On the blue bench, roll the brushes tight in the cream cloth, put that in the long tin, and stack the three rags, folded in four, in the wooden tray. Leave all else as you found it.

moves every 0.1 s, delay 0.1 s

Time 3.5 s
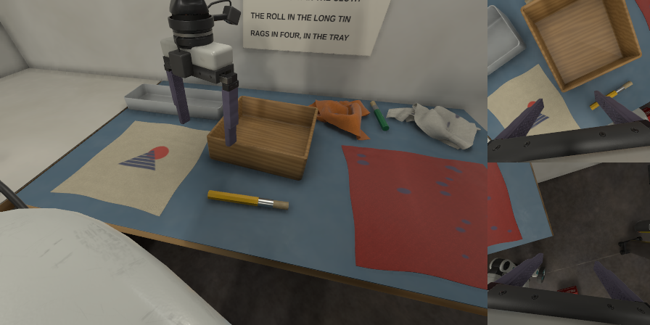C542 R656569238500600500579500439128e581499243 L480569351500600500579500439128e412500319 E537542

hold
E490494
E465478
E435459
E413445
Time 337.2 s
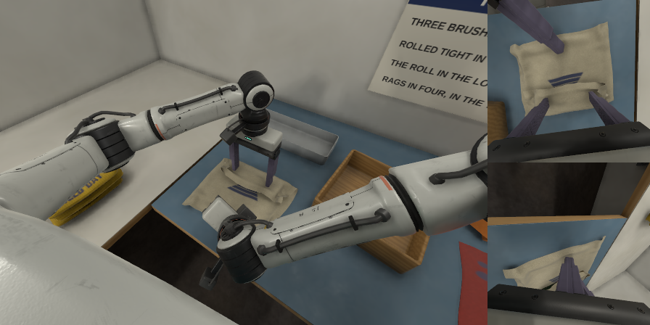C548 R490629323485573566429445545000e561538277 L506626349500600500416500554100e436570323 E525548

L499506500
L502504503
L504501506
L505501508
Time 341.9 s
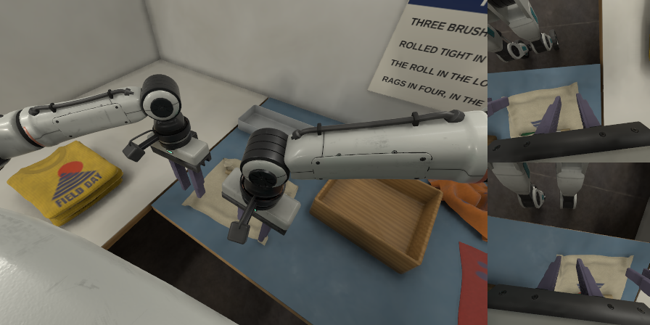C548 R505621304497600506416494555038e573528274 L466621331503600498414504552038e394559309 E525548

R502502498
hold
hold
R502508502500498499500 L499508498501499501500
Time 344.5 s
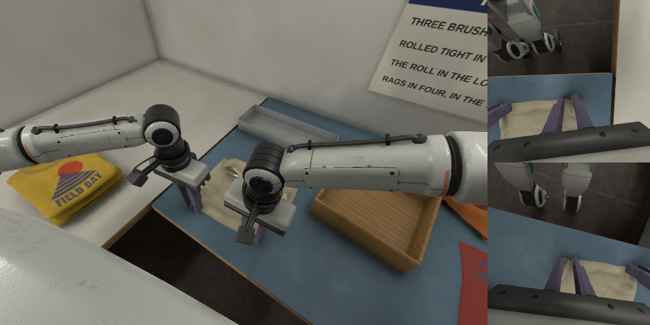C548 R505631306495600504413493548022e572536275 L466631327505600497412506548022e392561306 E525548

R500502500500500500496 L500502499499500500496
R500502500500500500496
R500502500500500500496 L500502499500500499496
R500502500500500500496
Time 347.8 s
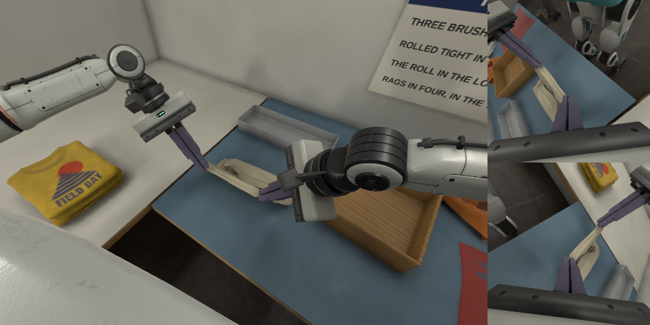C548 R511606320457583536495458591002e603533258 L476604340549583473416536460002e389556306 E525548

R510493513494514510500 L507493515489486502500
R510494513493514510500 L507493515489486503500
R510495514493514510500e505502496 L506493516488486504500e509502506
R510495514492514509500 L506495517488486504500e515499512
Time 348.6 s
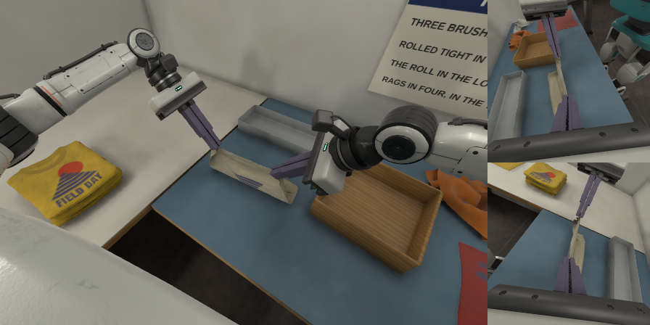C548 R518601332449576539543483589002e607538254 L483599353555576465440507420002e402559315 E525548

R509501512490513506500 L506501514491487507500
R509502512490512505500 L506502514492488508500
R509503512490512505500 L506503514492488508500
R508503512490512505500 L505503513492488508500
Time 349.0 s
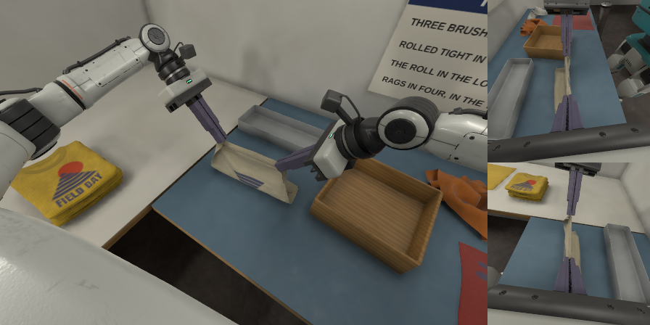C548 R522601338448577538562503579002e606540256 L487599359554576464458487410002e411558320 E525548

R508504512490512504500 L505504514493488508500
R508505511490512503500 L506505514493488509500
R508505511490512503500 L506506513493488509500
R508506511490512503500 L505506513494488509500
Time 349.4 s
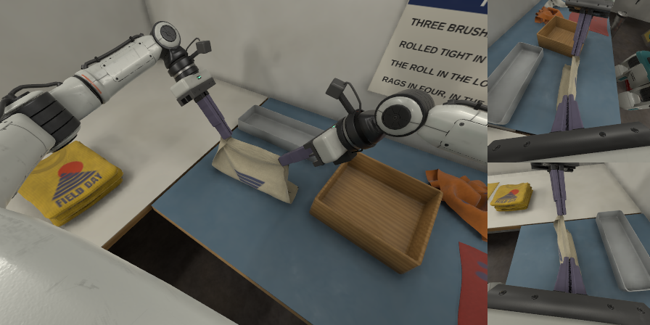C548 R525602343449578536573516566002e604541258 L490601364552578465475474407002e417557323 E525548

R507506510490511502500 L504507512495489510500
R505505506494507500500 L502505507498493507500
R502502502 L500503503
hold
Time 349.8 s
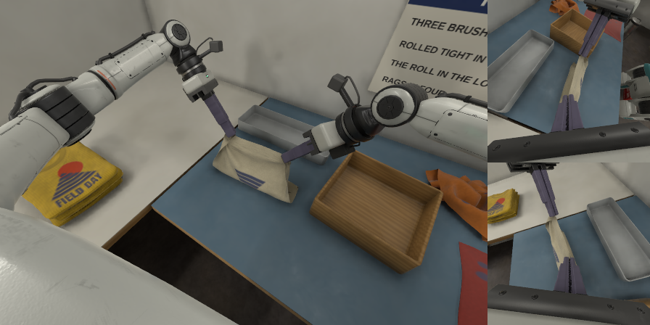C548 R527604346452581534580525554002e600541260 L492603368549581466490467406002e423556325 E525548

hold
R504505505495505500500 L502505506498495505500
R506508510490511501500e488497509 L505509511496489508500
R507510512490513501500e485497512 L507511513495487509500
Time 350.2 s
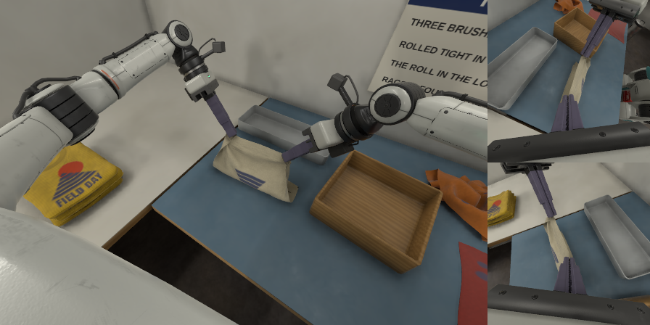C548 R528605348453582533583528548002e599541261 L493604369547582467497464407002e424556326 E525548

R506510511491513500500e486499510 L506510512496487509500
R506511510491512500500e485500510 L506510510497489509500
R505511510492511501500 L506511509497489508500
R505510509493510500500 L505511509498490506500
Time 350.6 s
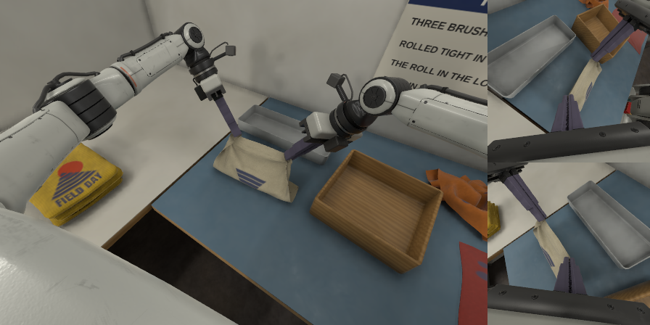C548 R531609353458586530590535527002e593541266 L496608374542585470519459411002e432554328 E525548

R504510507494509500500 L505511508498491506500
R503510506494508500500 L504511507498492506500
R503511506495508499500 L504511506499492505500
R503511505496508499500 L503512506499492505500
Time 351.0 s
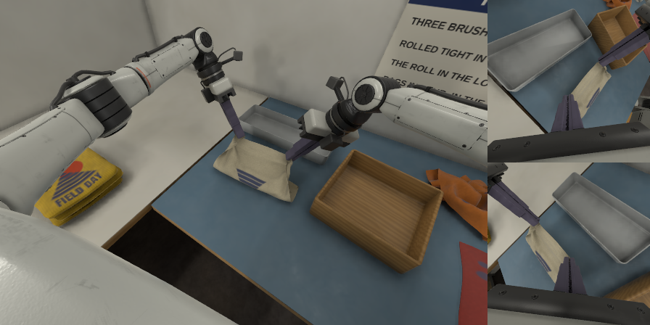C548 R532614356461588527592538511002e587542269 L498613378539588473535459416002e439554328 E525548

R502511504496507499500 L503512505499493504500
R503511504496506499500 L503511505500494504500
R502512504496506499500 L502512504500495504500
R502512504496505499500 L501513503499495504500
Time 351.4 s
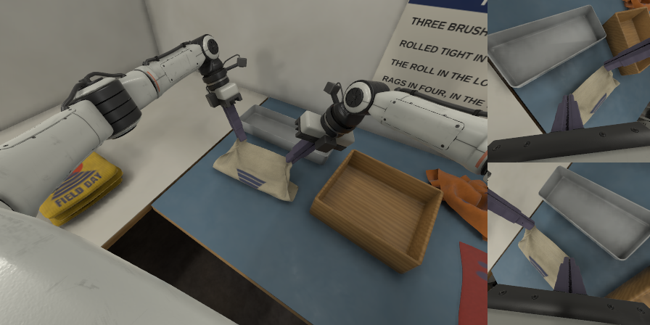C548 R534620358465590525593536498002e581545272 L500619380535590476547461421002e444555328 E525548

R502511503497504499500 L501512503500496503500
R501506501 L501507502500498502500
hold
L500500500
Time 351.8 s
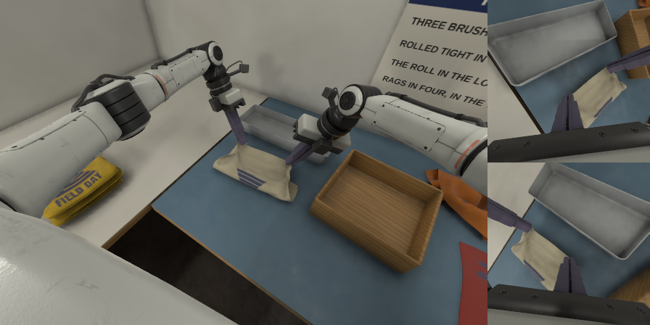C548 R534623359467591523593536493002e578547273 L500622381533591476551461423002e447555328 E525548

R500500500
hold
hold
R503501503501500498500 L503501502503500500500
R506503505502500496500 L506503504505499499500
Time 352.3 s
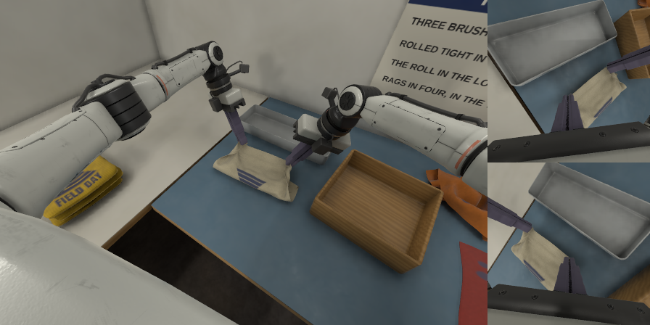C548 R534623359467591524593535494002e578547273 L500623381533591477551462423002e447555328 E525548

R506503505502500495500 L506505504505499499500
R506504504502501496500 L505504504505500499500e492501500
R504505502502501496500 L504504502504500500500
R503505501502500497500 L502505501503500500500
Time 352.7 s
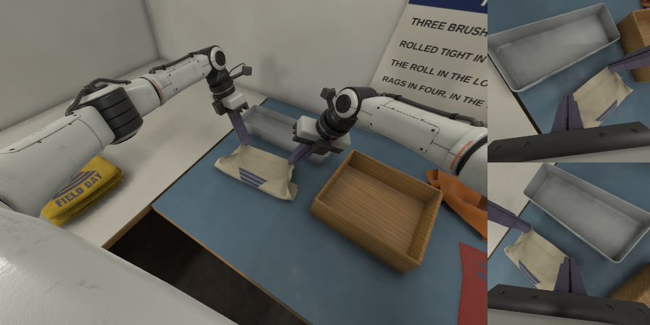C548 R537625361474593527596529494002e577546273 L503625382534593485551468420002e442557328 E525548

R502505501501500497500 L501506500503500499500
R502506500501500497500 L502506501503500499500
R501507500501500497500 L501506501503500500500
R501506500 L500506500
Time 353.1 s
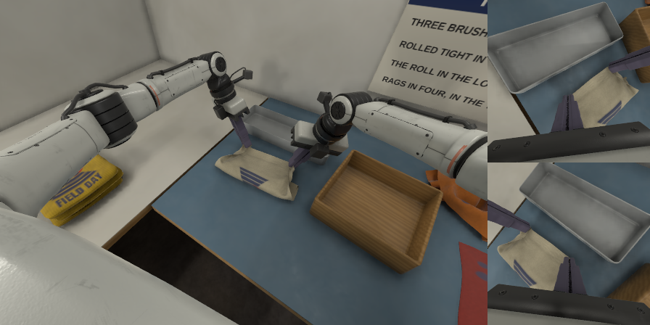C548 R538627361477593529597525495002e577547273 L504627382535593488551471419002e440559327 E525548

R500504500 L500504500
hold
hold
hold
R500500500500500499510 L500499500501500500510
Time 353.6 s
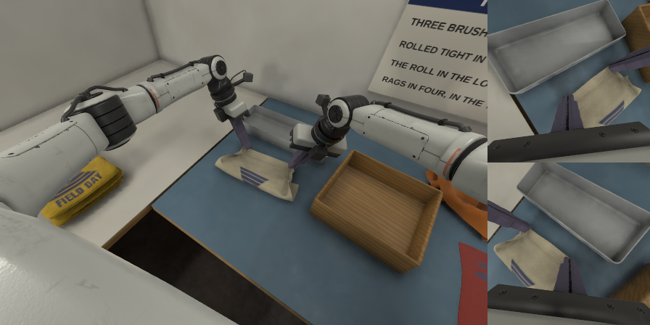C548 R538629361478593529597524495002e576547273 L504629382535593489551472419002e439560327 E525548

R501500500500501499505 L500499501501500500505
R500499500500501500507 L499500501500500500507
hold
R500499500500500500509 L501499499500500500509
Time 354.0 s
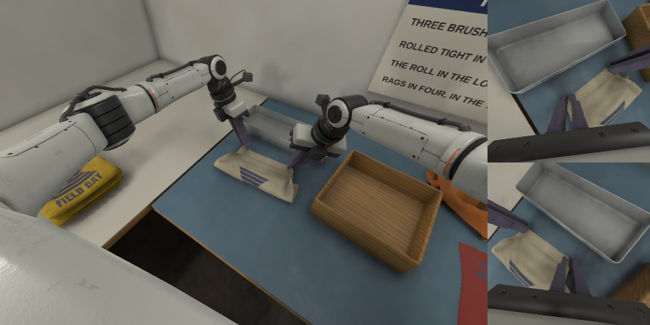C548 R538629361479593529597524494004e577547273 L503629383535593490551472419004e439560327 E525548

hold
hold
L500500500
R500500500500500500505 L500500500500500500505
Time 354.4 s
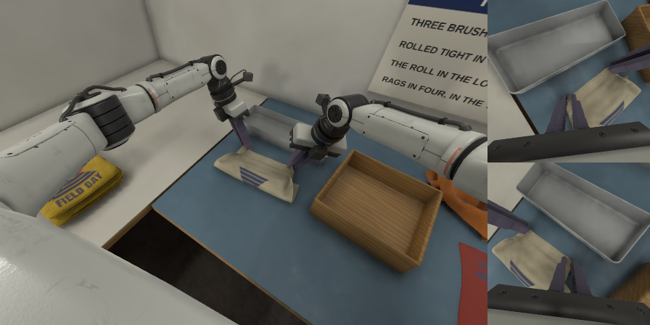C548 R538628361479593529597524494013e577547273 L504628382535593490551472419013e439560327 E525548

R500499500
L500499500
hold
hold
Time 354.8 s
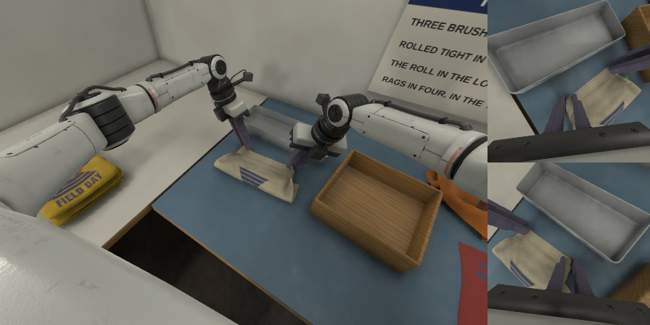C548 R538628361479593529597524494018e577547273 L504628382535593490551472419018e439560327 E525548

hold
R501492498 L498492501
R503485496500500500504e510485497 L496485502500500500504
R504483496 L495483502
R502486496500499500509 L494486501500500500509
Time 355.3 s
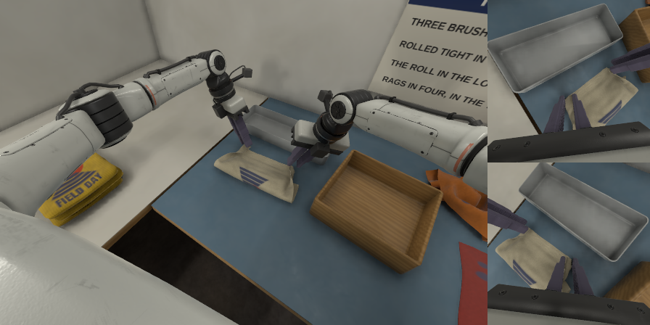C548 R538625360479593529597524494018e579544273 L503625383535593490551472419018e438558327 E525548

R501490495 L494490500500501501500
R500492495500498499505 L495492499501503501506
R500492495500496498500 L495493498503505501500
R499492495500494497506 L494493497504507501505
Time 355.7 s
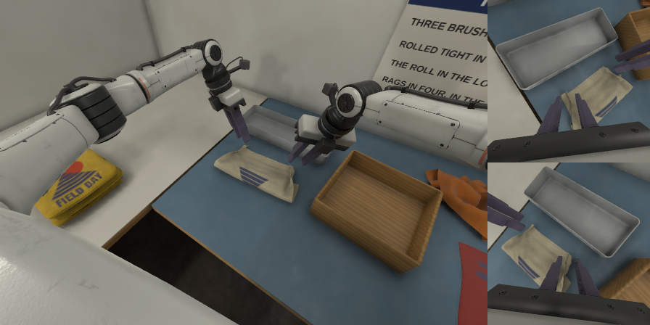C548 R539620358479593529597523496033e582540272 L500620383534594490549473417033e435556328 E525548

R498493494500492496500 L493494497505510501500
R498494494500491495505 L493494496506512501505
R497495494501490495500 L493495495506513502500
R496495492501488494505 L493495495506514503506
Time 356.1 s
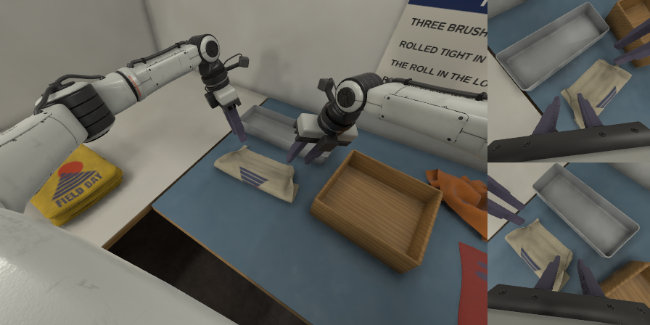C548 R539617356482595527598517507044e583537271 L498617382531595493537481409043e430555327 E525548

R497496492500488494500 L493495495507515502500
R497496492500487494506 L493496494507516502505e488495499
R496496492500487494500 L493497494506516503500
R497497491500487494505 L493497494506516503506
